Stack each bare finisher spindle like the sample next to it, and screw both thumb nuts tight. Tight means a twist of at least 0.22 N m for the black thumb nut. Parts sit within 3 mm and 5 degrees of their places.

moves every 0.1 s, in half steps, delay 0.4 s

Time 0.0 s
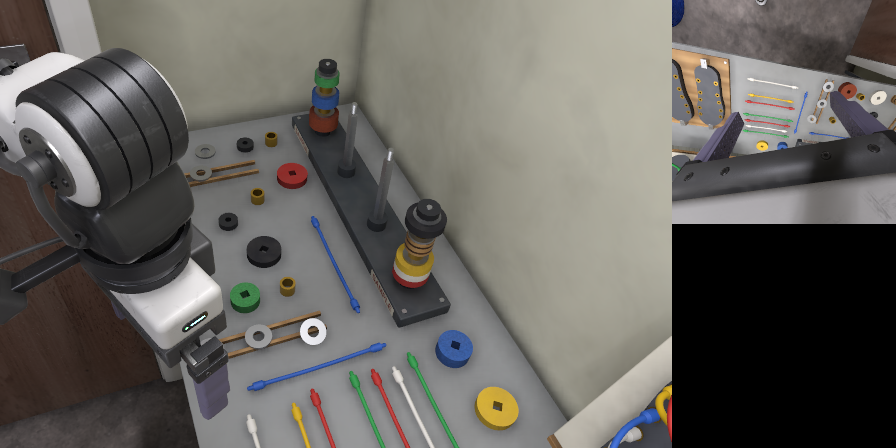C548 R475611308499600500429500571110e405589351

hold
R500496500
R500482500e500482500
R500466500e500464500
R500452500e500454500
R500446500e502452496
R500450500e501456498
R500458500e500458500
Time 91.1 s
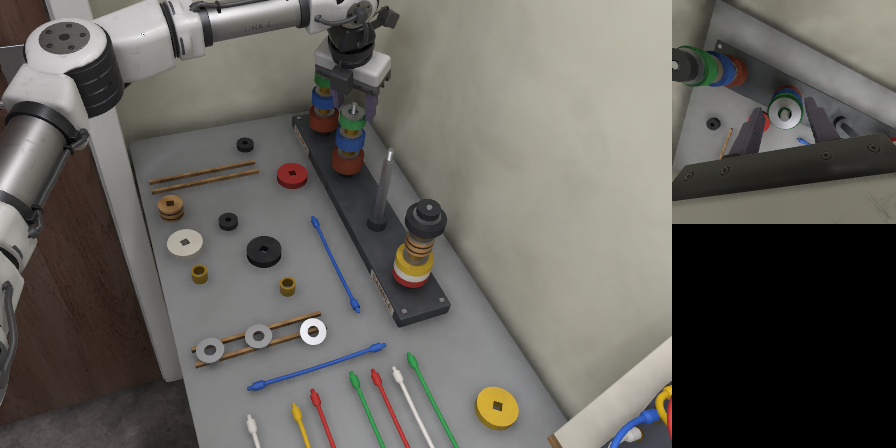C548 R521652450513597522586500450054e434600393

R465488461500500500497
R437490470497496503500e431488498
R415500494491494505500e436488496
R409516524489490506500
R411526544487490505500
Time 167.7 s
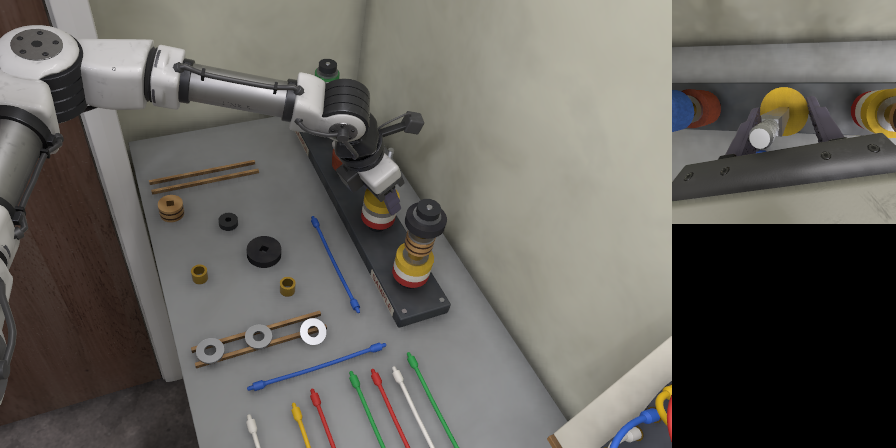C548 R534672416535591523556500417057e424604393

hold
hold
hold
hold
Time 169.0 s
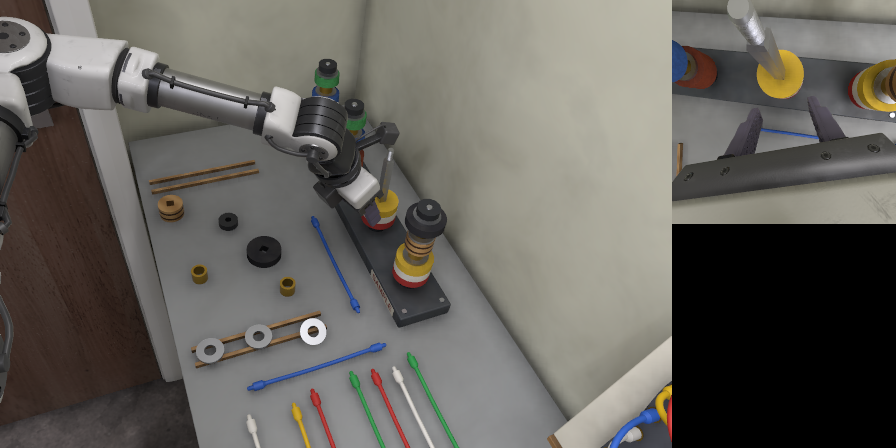C548 R523670409532590529567500426058e416601393

R465502465502460501500
R466502463502462501500
R466502463503462499500
R465504465501462498500
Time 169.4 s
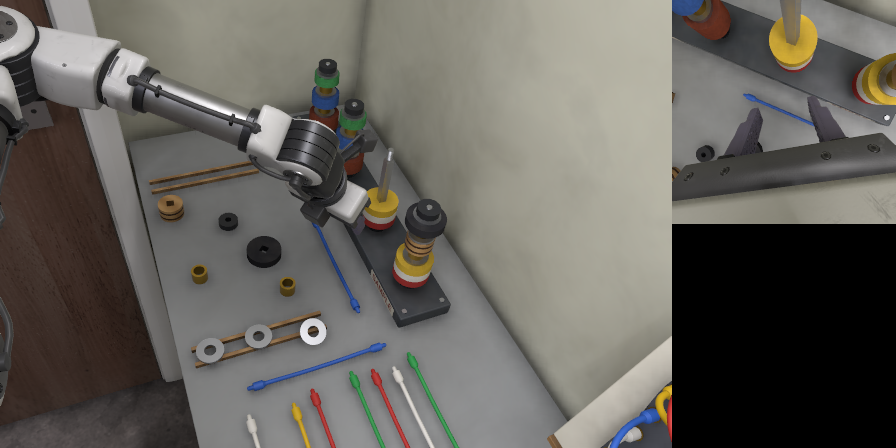C548 R515670402524589538585500447058e414598392

R465504465500462500500e520494500
R463504464502462501500
R464502463502462501500
R464504463502460501500
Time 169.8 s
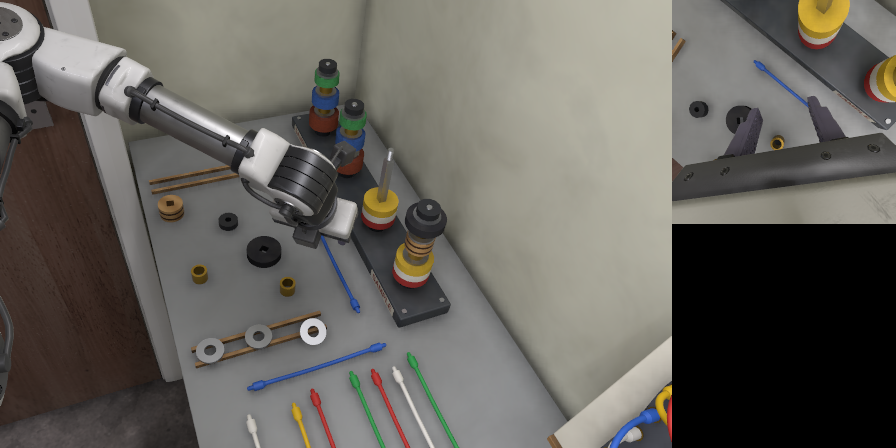C548 R508670394512589545596500473058e416597392

R465504465502460501500
R466504463502462501500
R466504463502462501500
R464504463502462501500e520492500
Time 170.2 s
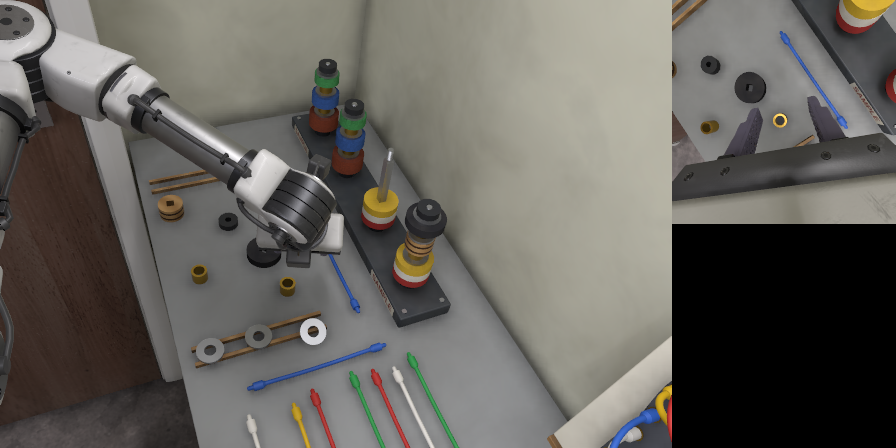C548 R500671387500588547600500501058e419596392

R464504463500462500500e525470493
R466502463502460501500e524472495
R466502463501460503500e520488498
R466504463499462502500e518480495
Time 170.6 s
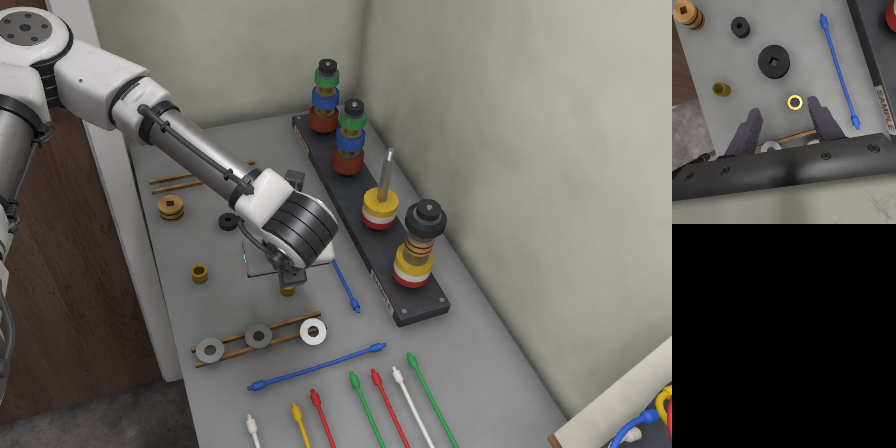C548 R492672379486587547596500529058e423598393

R464502463499462502500e517472492
R465502461502462501500e512486497
R467504461502462501500e506504501
R466506463501460503500
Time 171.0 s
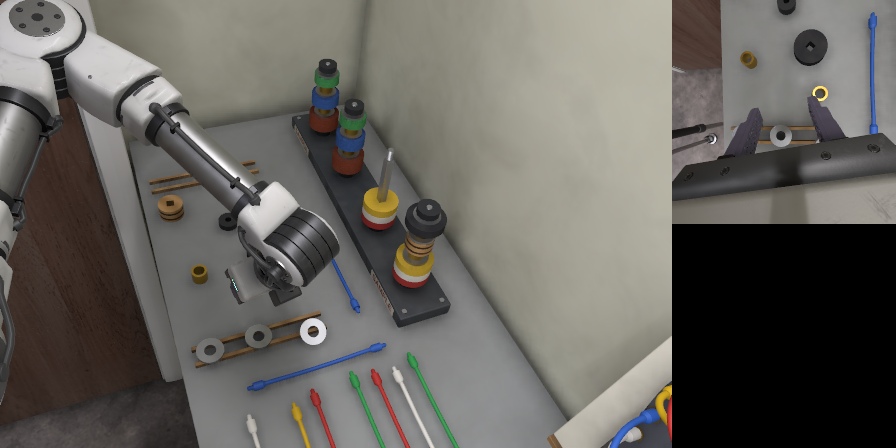C548 R485672371472586542583500555058e427594392

R466504463501460503500
R467506461499462502500
R468510464499462502500
R473514471499466502500
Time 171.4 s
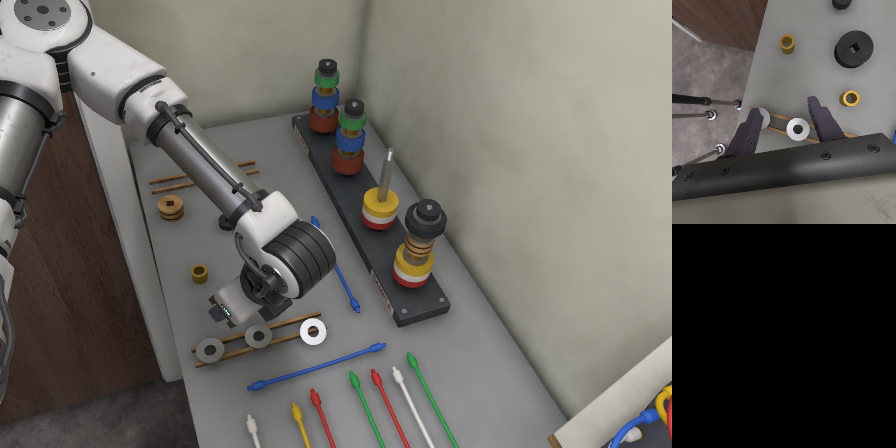C548 R477673363461586534565499576058e430591391

R481518479499474502500
R491512490500486500500
R497504497500494500500
hold
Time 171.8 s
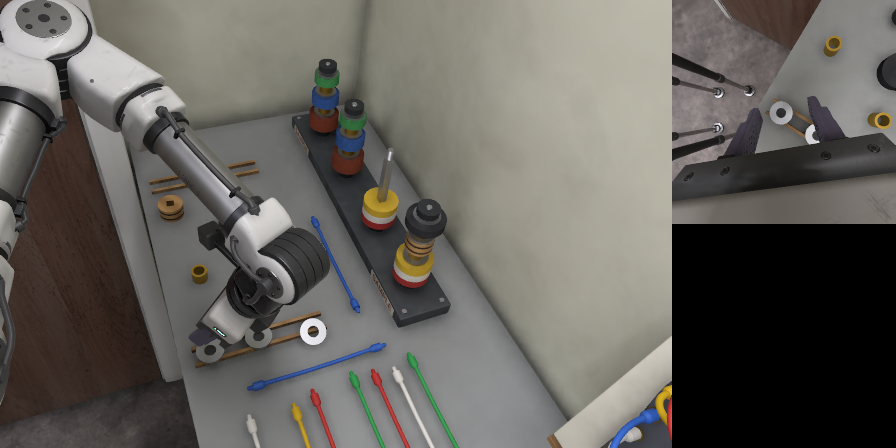C548 R470674356452585522541500591058e429594392

hold
R500522500e508506501
R499544502
R501550503
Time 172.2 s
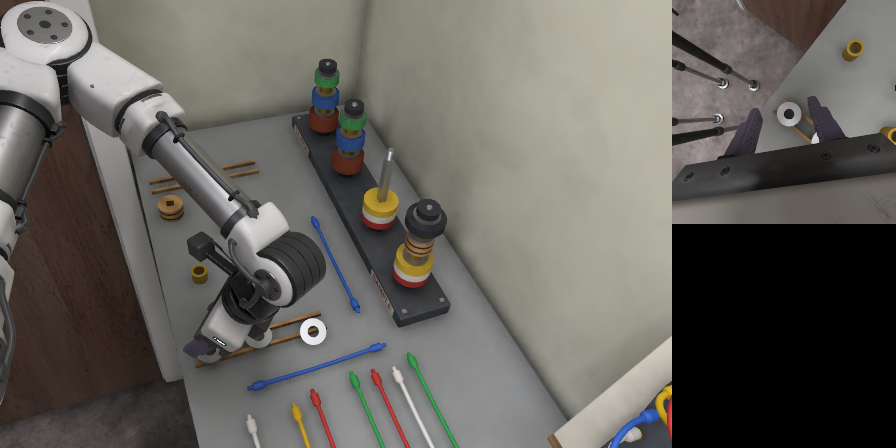C548 R468676354450585517532500595058e428596392

R501542503
R500530500
R500518500
R500510500
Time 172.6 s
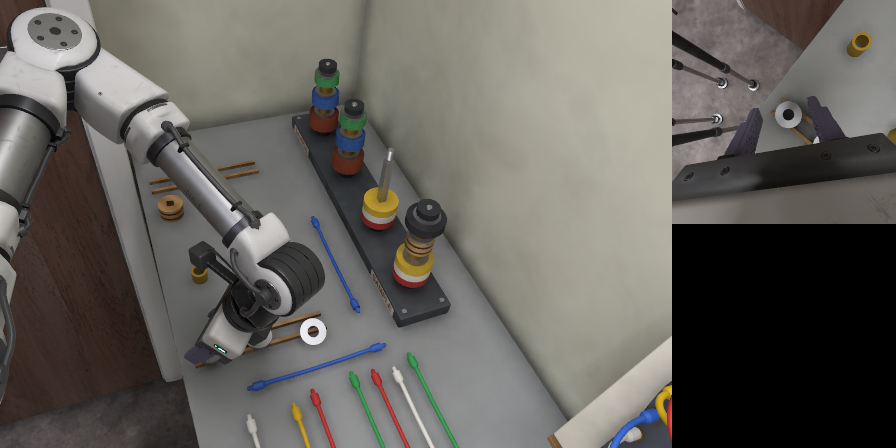C548 R468682354450585517532500595058e429598393

R500506500
hold
hold
R500500500502500501470
